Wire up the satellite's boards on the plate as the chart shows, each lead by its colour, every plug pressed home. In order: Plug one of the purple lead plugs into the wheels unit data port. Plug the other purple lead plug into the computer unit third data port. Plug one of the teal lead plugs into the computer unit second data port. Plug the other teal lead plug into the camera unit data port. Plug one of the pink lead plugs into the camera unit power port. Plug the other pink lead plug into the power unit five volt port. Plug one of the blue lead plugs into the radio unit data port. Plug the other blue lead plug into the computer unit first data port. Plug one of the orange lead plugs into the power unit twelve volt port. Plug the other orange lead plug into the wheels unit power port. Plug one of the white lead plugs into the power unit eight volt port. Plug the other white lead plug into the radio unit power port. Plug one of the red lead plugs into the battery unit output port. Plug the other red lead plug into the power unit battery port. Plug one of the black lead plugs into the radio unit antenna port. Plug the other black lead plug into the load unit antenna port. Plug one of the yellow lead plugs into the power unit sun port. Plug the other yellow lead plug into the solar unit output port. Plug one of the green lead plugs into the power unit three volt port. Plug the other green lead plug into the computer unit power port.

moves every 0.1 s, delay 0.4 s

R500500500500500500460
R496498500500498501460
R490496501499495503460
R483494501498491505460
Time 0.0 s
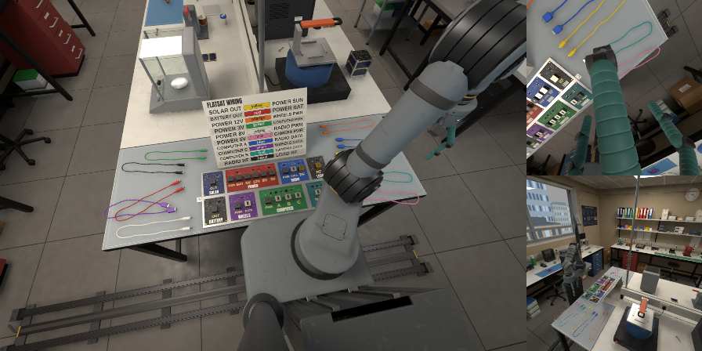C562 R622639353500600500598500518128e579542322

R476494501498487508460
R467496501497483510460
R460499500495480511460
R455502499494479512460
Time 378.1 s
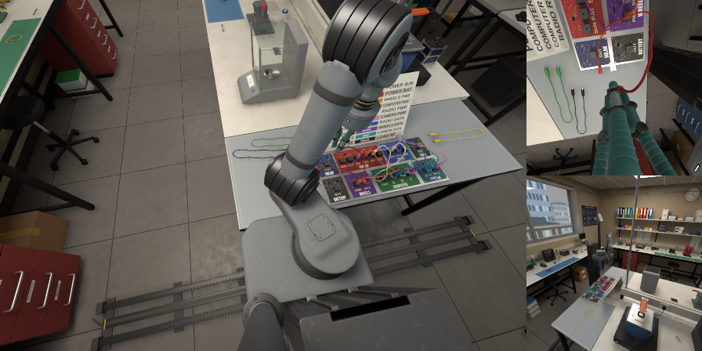C562 R572651358504600496572495431016e539543325

R506557491494503495500
R501555495
R500547497500500499500
R500536498
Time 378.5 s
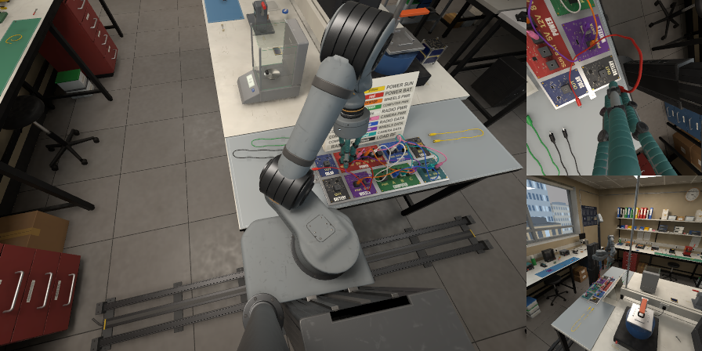C562 R581662347523592469555462426016e542551338

R500526499
R499513500
R499504500
hold
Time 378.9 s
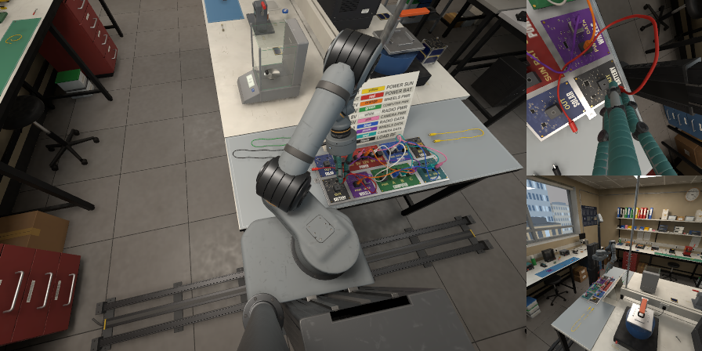C562 R583685345526589463551454427016e549567350

hold
hold
hold
hold
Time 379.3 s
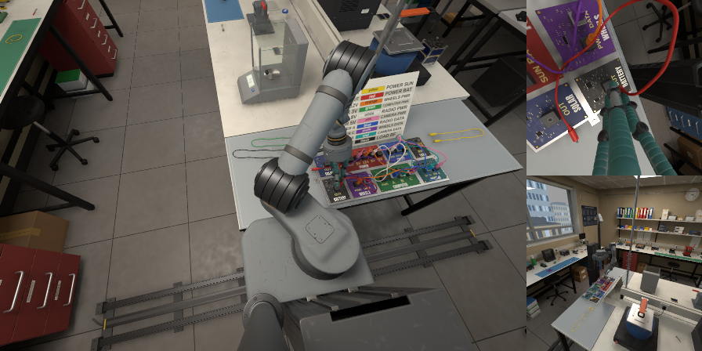C562 R582692345526589463551455427016e550573352

hold
hold
hold
hold
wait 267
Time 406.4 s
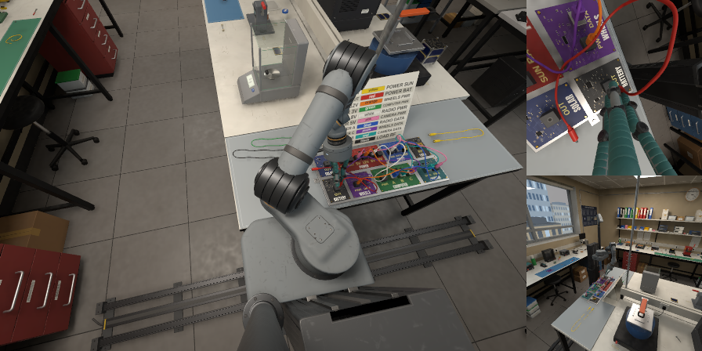C562 R582692345526589463551455427016e550573352

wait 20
R501502501499500499490
R501503503
R501504502
R500504500
R500504500
R500504500
R500505500
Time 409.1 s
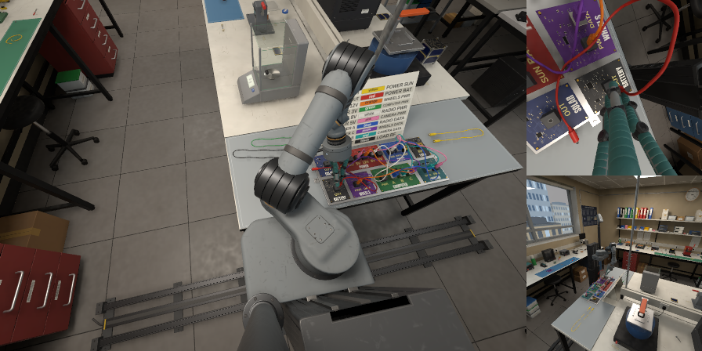C562 R583693345527589463551454427015e550574353

R500505500
R500506501
R500507501
R500508501
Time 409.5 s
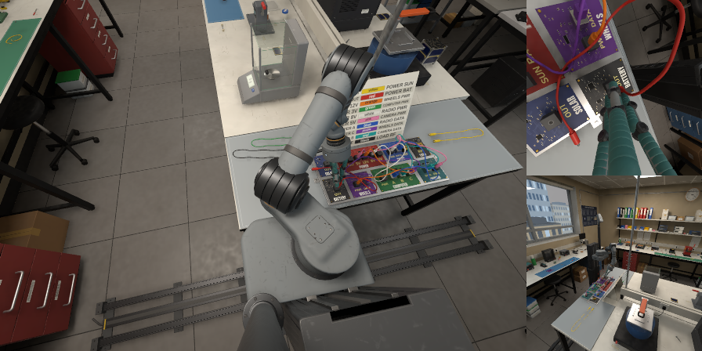C562 R583694345527589462550454427015e551575354

R500509500
R500508500
hold
hold
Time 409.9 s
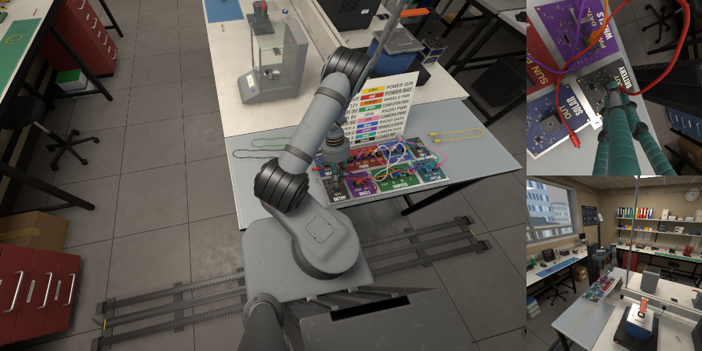C562 R583696346527588462550453427015e551577355

hold
R500502500
R500500500
R500499499
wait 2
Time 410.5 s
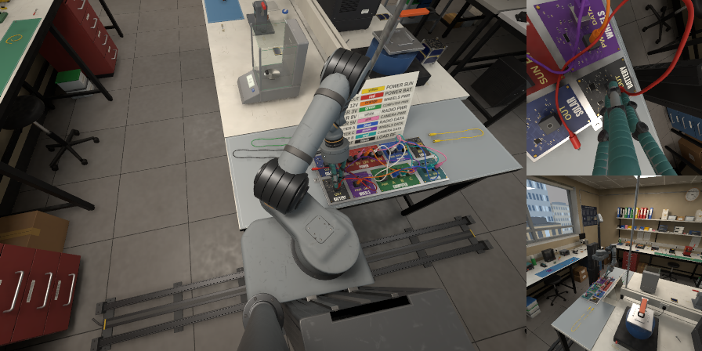C562 R583697346528588462550453427015e551578355

hold
hold
hold
R500499500500500500512
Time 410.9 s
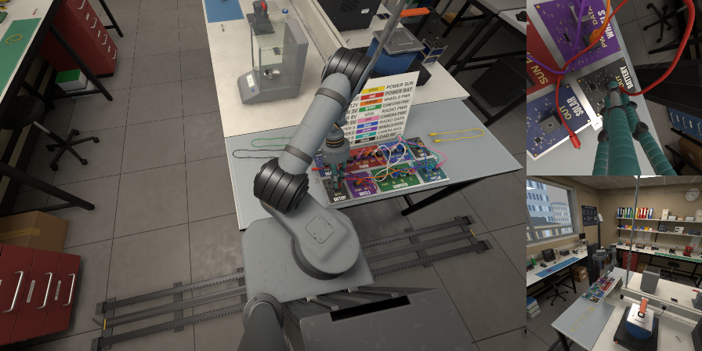C562 R583697345527589463551454427015e551577354

hold
R500500500
hold
hold
R500498501
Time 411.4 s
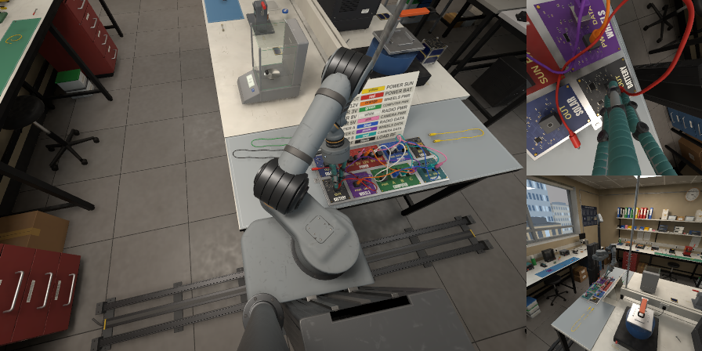C562 R583697345527589463551454427017e551577354

R499495501
R497490504
R494485509
R491481513
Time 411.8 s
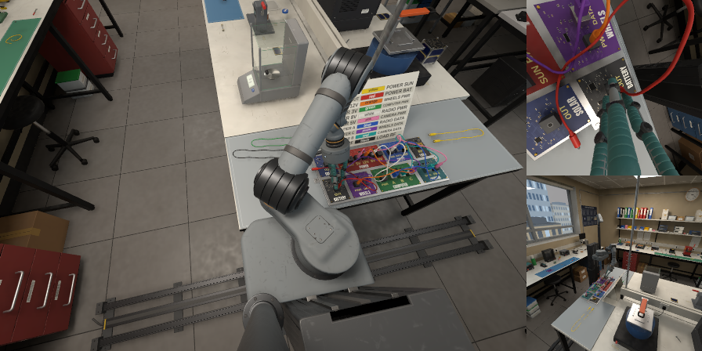C562 R583697345527589463551454427027e551577354

R490477515
R492470512
R496462507
R498456505502498502500
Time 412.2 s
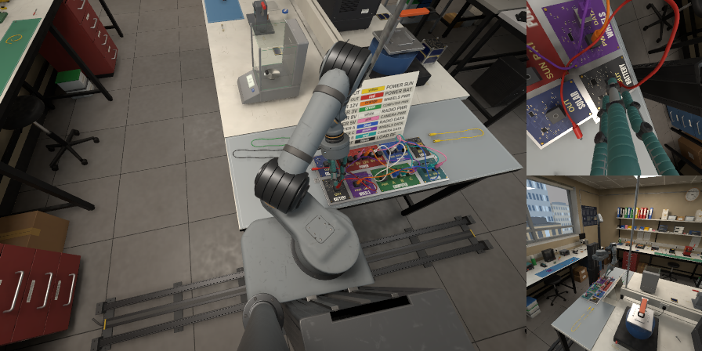C562 R581691348527589463551454427027e549574354

R499453505505494505500
R500465505510490509500
R500486505513487513500
R502498506514484515500
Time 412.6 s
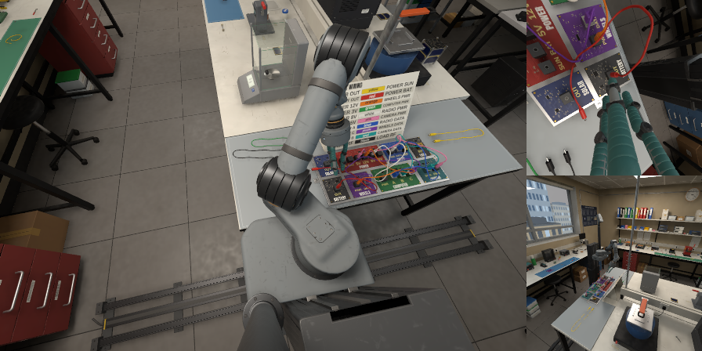C562 R578677353527589464551455427027e543564351

R503501507514484516500
R503501507513484517500e524494485
R503500507513483518500
R503500508512483519500
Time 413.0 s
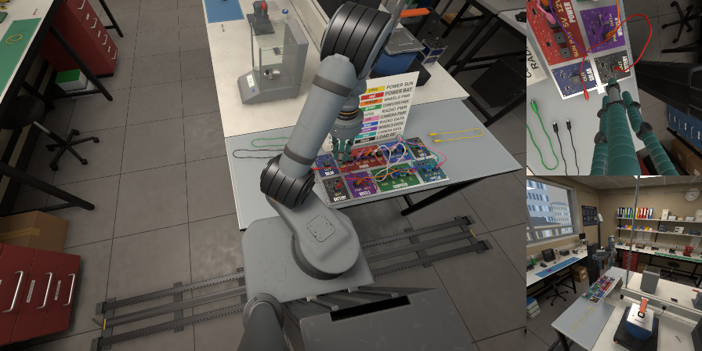C562 R577665355518597483569475432027e542550338

R503501509511484520500
R503502510509484520500
R503501510509483521500
R502501509508483521500
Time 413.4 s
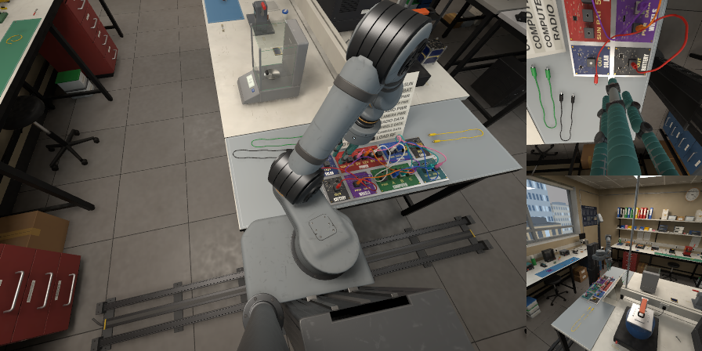C562 R578666358494600503586506450027e552548331

R502502509506484522500
R502506509504484522500
R502511510503484522500
R502525510502485520500
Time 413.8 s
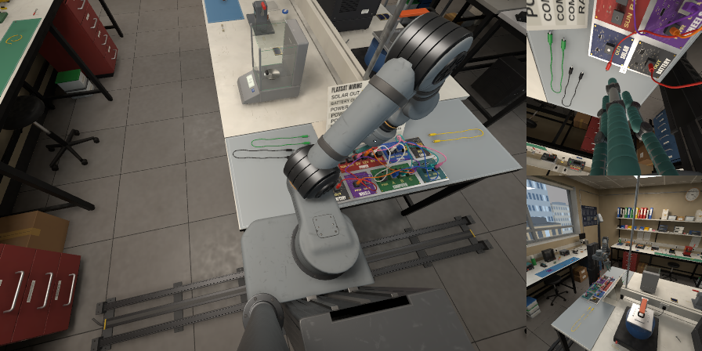C562 R579666362467594510590534471027e571553333

R501543508501487518500
R498551505500490513500
R496549502500495508500
R495538501501498503500
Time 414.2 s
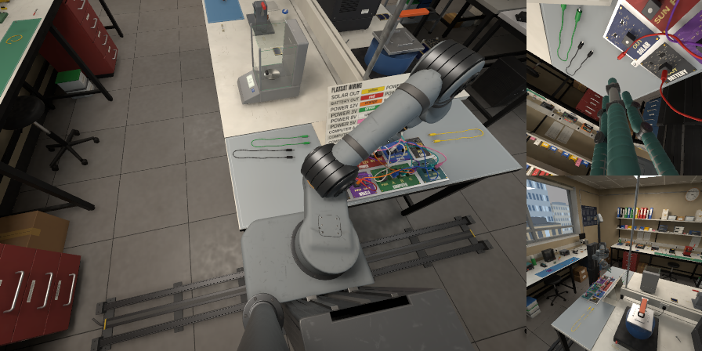C562 R580669367435576501576565498027e593567342

R495528499501500500500
R497517499
hold
hold
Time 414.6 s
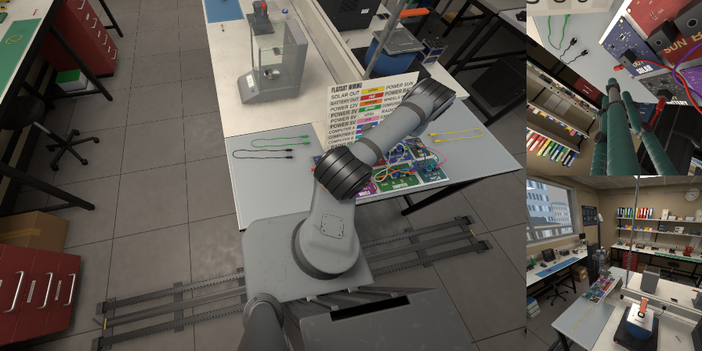C562 R579689369422562491562578507027e607595352

hold
R487506499
R475511498
R469514498
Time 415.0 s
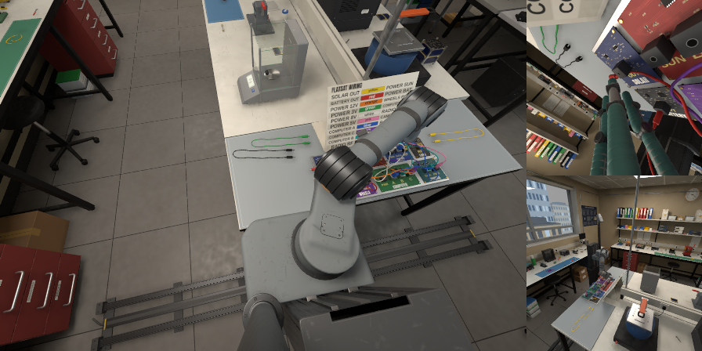C562 R578695369422563491562578507027e608602353

R472512498
R483508498
hold
hold
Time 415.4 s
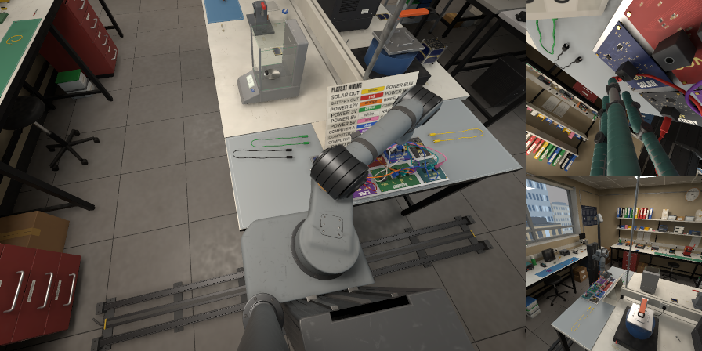C562 R572697369422563492562578507027e605602355

hold
hold
R499502500
R500504500
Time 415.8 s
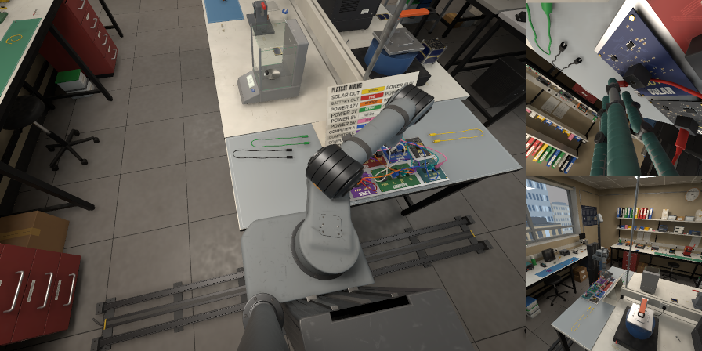C562 R565701368423563492562578507027e602602356

R500504500
R500504500
R500505500
R500505500
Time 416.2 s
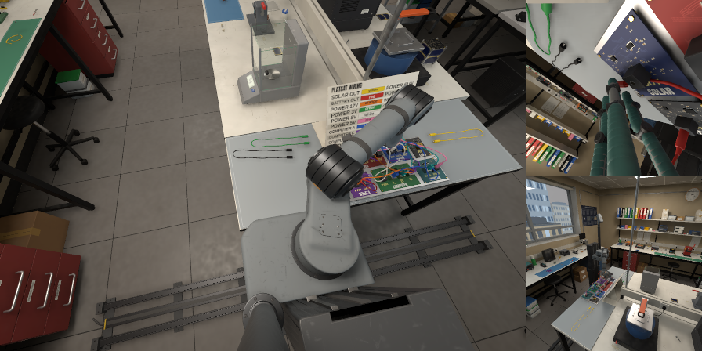C562 R565701368423563492562578507027e602603356

R500504500
R500504500
R500503500
hold
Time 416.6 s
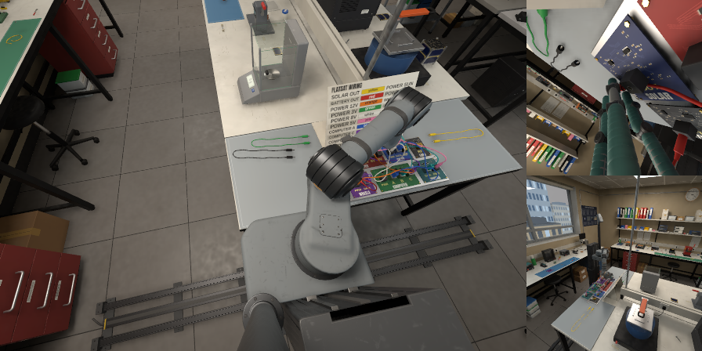C562 R565703368423563492562578507027e602605357

hold
R500502499499500500483
hold
R500503499
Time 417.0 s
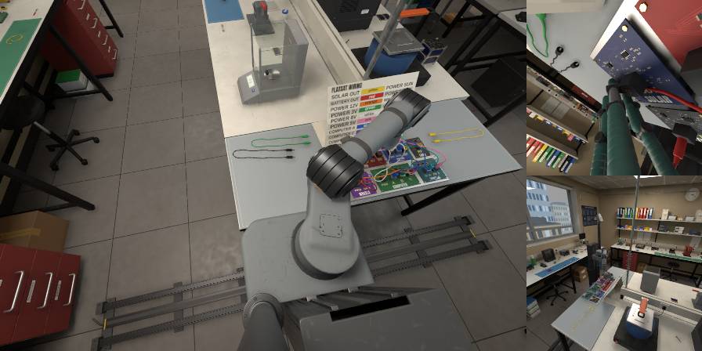C562 R565704368423563492562578507027e602606357

hold
hold
hold
hold
R500500499500500499504
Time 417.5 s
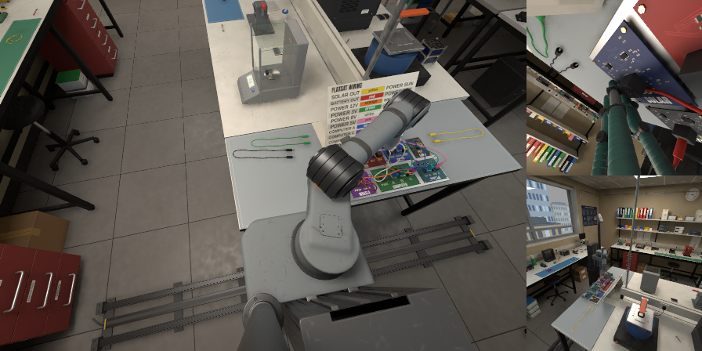C562 R565704368422563492562578507020e602606357

hold
hold
hold
hold
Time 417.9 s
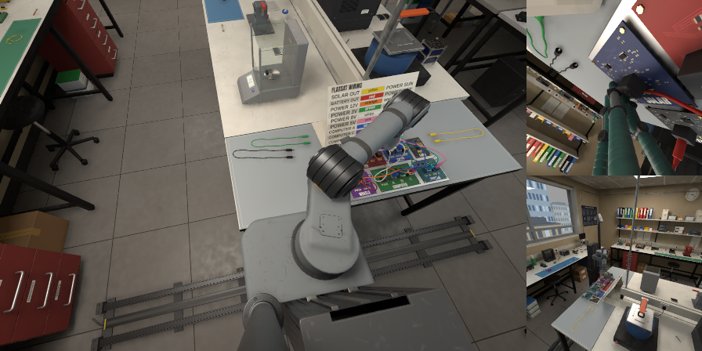C562 R565705368422563492562578507016e603606357

hold
hold
hold
hold
hold
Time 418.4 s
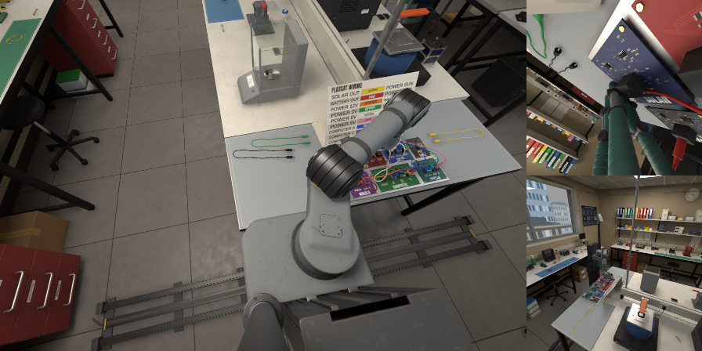C562 R565705368423563492563577507015e602606357

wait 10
R500491500
R500480501
R501468501500499498500
R502458501500499497500
R505448502501499494500
R508442502501499490500
R512441503501498484500
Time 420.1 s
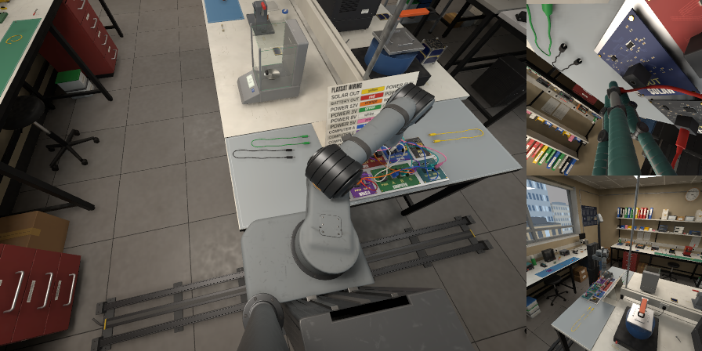C562 R565699368423564492564577507015e602602356

R516447505501497480500
R520464506501497476500e452457484
R522481507502497474500e454470487
R524492507503497473500e458478489
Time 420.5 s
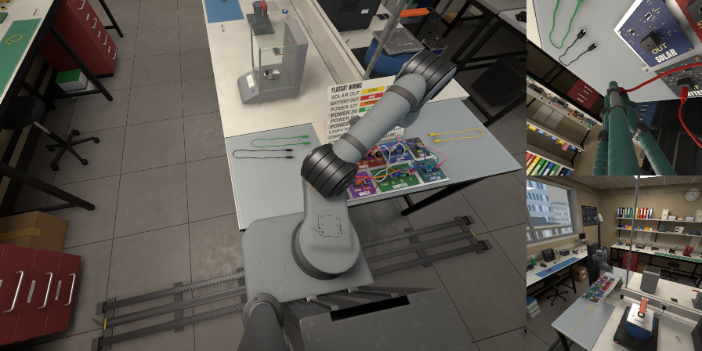C562 R567676369433574493574567509015e593578352

R525498508503497473500e459483490
R525500508504498472500
R526499508504498472500
R526499508504498471500
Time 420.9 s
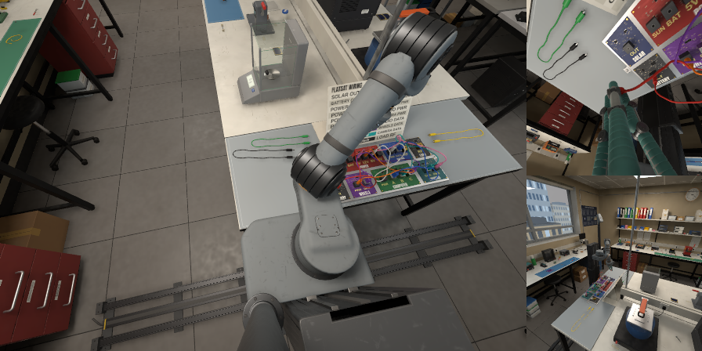C562 R576663371465593495592536514015e574557344

R527500508504498471500
R527499509505497472500
R525500510505497472500
R523506509505498474500
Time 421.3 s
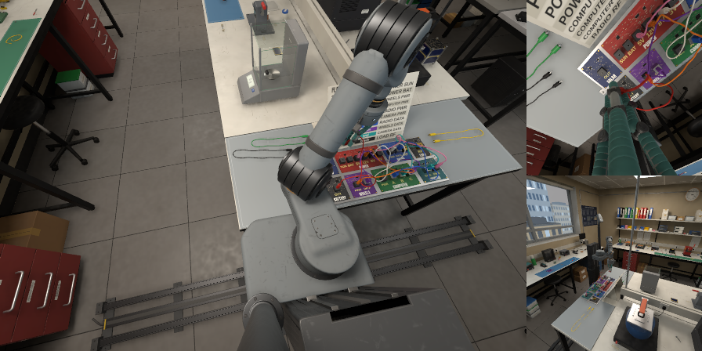C562 R587662374504600500598496518015e558551340

R521514508504499476500
R515534505503499484500
R507553503502499492500
R503556501
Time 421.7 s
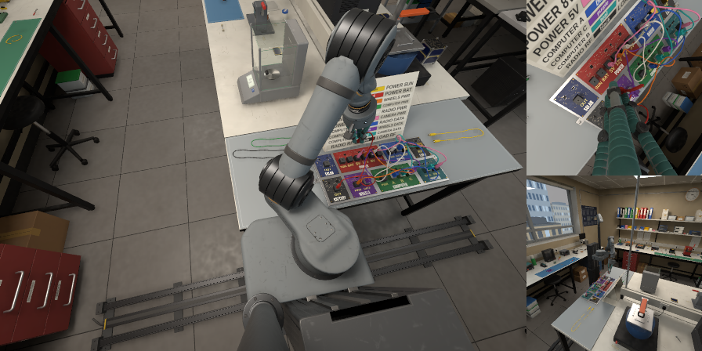C562 R599663377543590508588457519015e545553339

R501548500
R499536499
R499526499
R500514500
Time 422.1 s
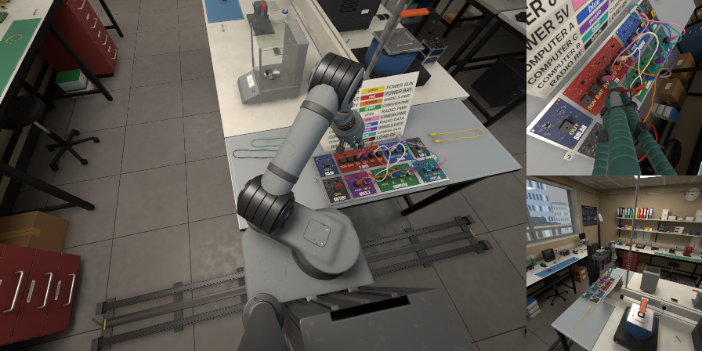C562 R604679379558580511578441519015e541572340

hold
R500501500
hold
hold
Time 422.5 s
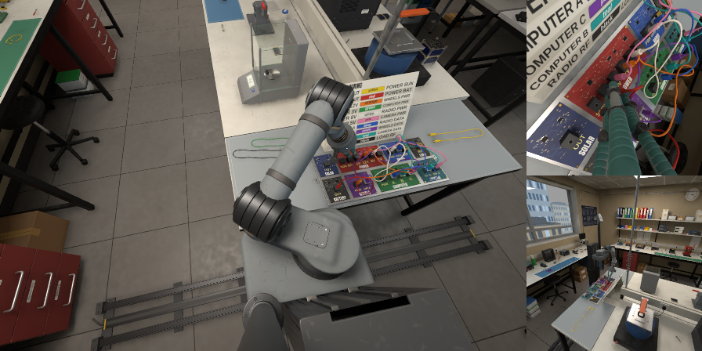C562 R604693379559580511578440518015e542586342

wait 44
R498502500500500498490
R496504500500500496500
R496504500
R498504500
R500505500
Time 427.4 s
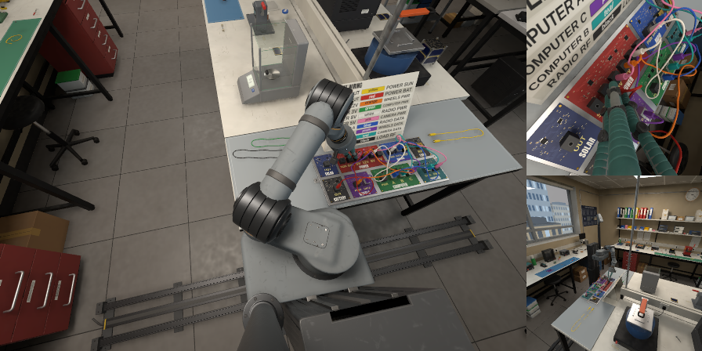C562 R604694379559580512578440518015e542587342

R501505500
R500506500
R500507500
R500508500
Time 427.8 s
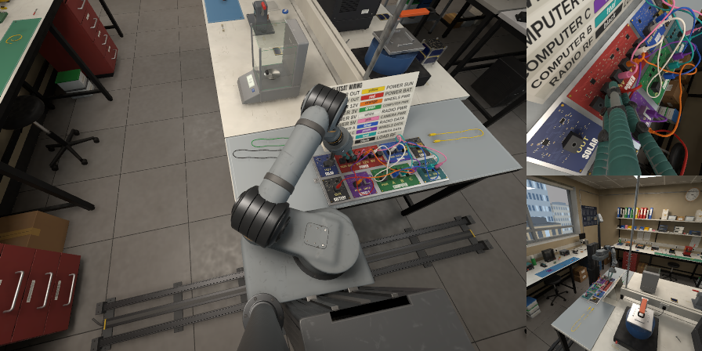C562 R603695379562578512576437518015e540590342

R500509500
R500511500
R500512499
hold
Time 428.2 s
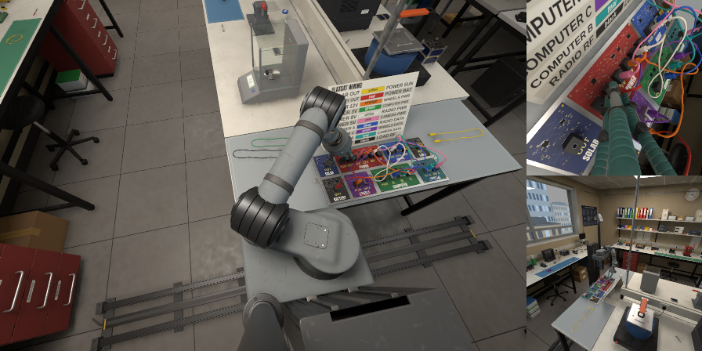C562 R603697380562577512575436518015e540592342

R499508499
hold
hold
hold
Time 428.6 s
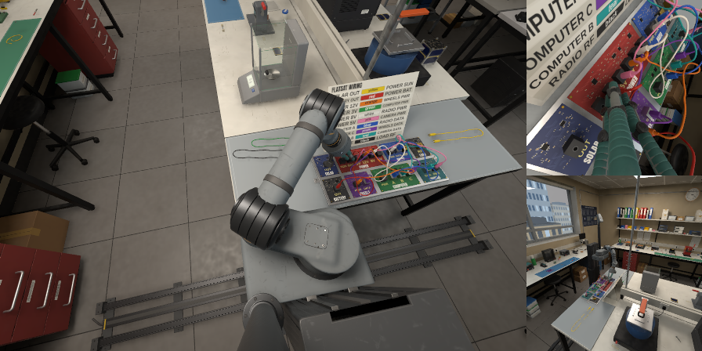C562 R603698380563577512575436518015e540594342

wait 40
R499507499
R500503499
R500499500
hold
hold
R500499499
hold
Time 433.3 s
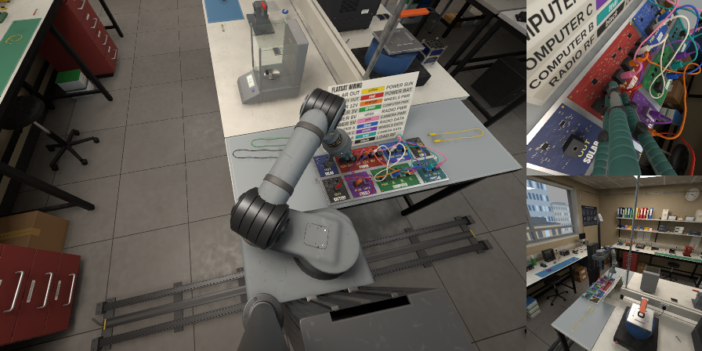C562 R603698379562577512575437518015e540593342

hold
hold
hold
hold
hold
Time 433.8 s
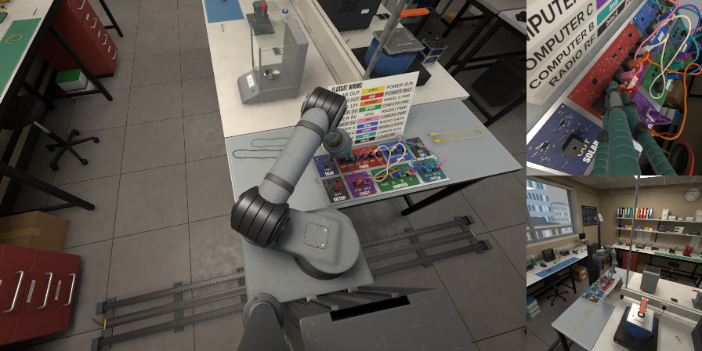C562 R603698379561578512576437518015e540592342

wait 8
R500499500500500499518
hold
R499497500
R498495499
R498492500
R497490500
R492488499
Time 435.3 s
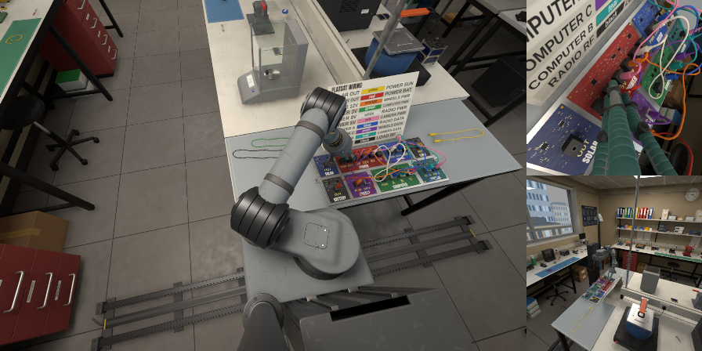C562 R603697379562577512575437518022e540593342

R485486497
R480483496
R478479496
R484471497
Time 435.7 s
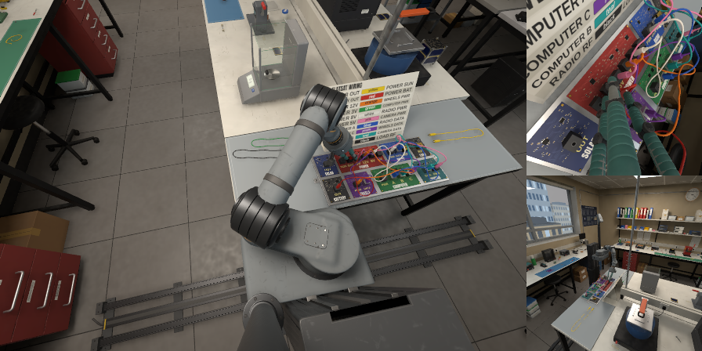C562 R603694379562577512575437518033e540590341

R491462499499501501500
R491453498499501504500
R485448496498501507500
R472455491497501514500
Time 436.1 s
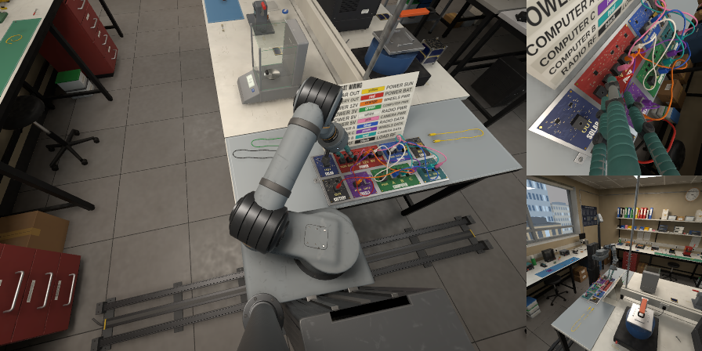C562 R595687378562577512575437518033e534582338

R460466487495500520500
R451476487495496521500e494463483
R446483488495491520500e490474478
R441486487495487518500
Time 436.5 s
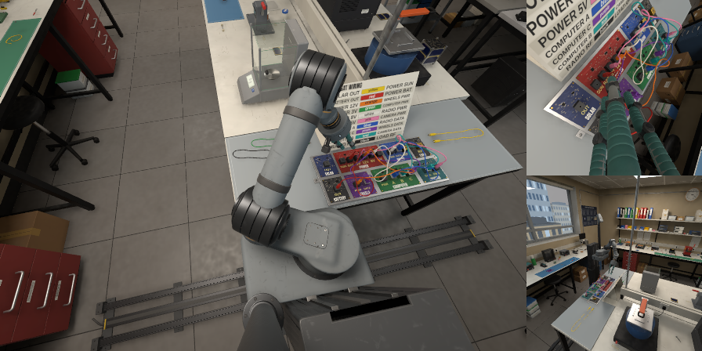C562 R589667376558581511578441518033e529563334

R441489488494485516500
R444492491494482514500
R448495493493479514500
R454497493492478513500
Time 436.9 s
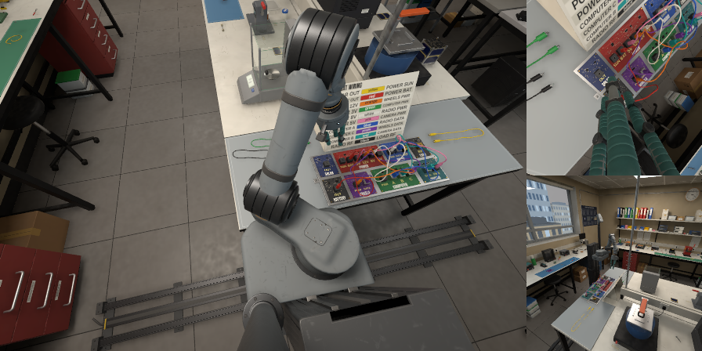C562 R568656370533594508590466527033e525546325

R459498495492477512500
R463499497492477510500
R466500498492477509500
R468500498491476508500
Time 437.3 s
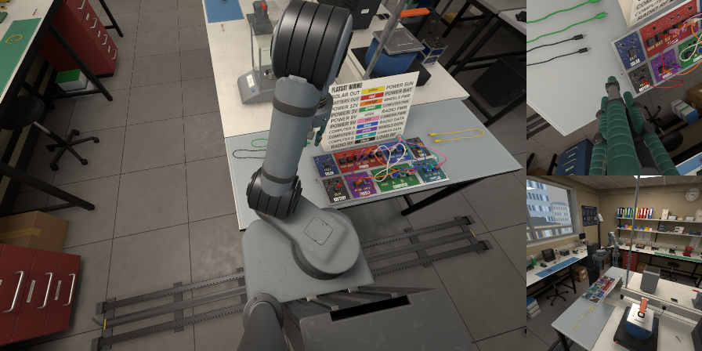C562 R544652365512599505584487553033e520542319

R470501499491476507500
R472502499491477506500
R474502499491477505500
R477502500492479504500
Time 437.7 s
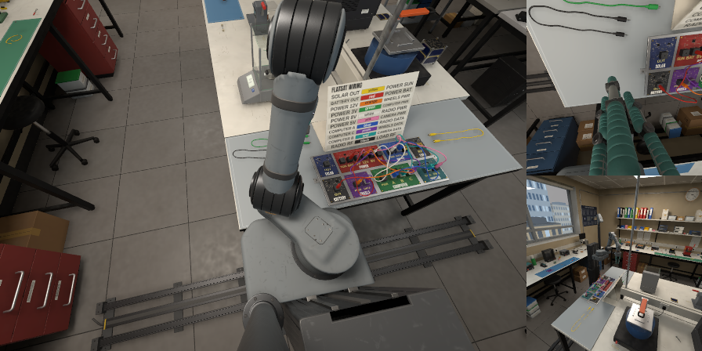C562 R528651363498600495562506579033e518542322

R481502500493483503500
R487501499495487501500
R491501499497491501500
R495501500498496501500
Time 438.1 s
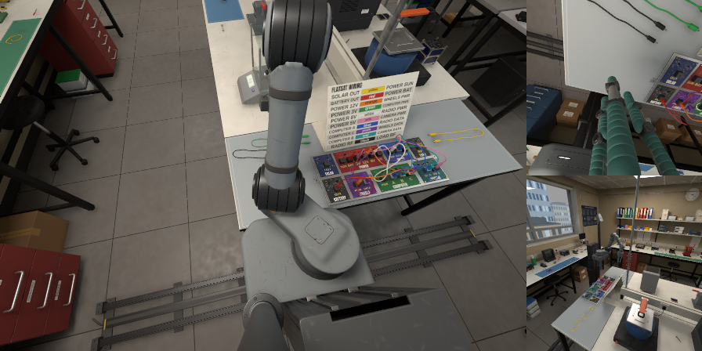C562 R515652362495598479529522593033e516545331

hold
R500500500500500500500
hold
B500499500
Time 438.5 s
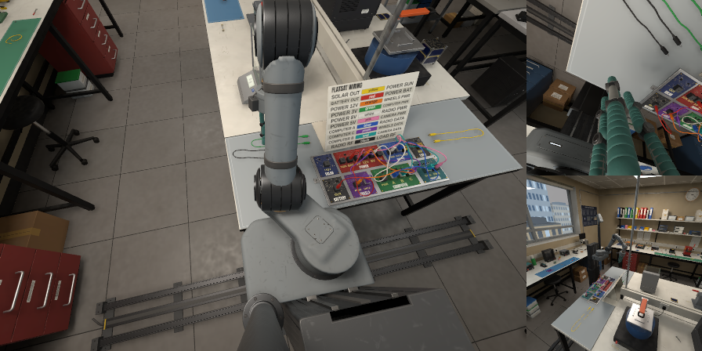C562 R509652362498595470509530595033e513548336

B500493500
B501482500
B501468500
B501457500
